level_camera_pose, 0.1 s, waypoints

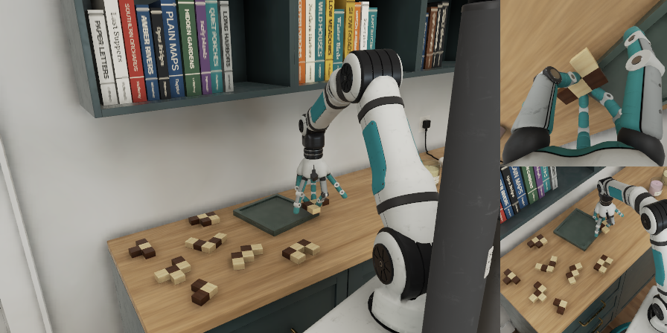R 186 498 1113, 2 100 -1, -47 2 88, 29, tips 0 -23 146, 89 -29 145, 13 18 146, -13 18 146, -100 -33 140. Base. Camera 564, -1 32 95, 100 4 0
R546625528502600499453502588029t500500500i500500500m500500500r500500500l500500500 B500500500

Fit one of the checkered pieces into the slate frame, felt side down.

R532625533501600499452501588014t500508496i501500500m499493497r501493497l500500499
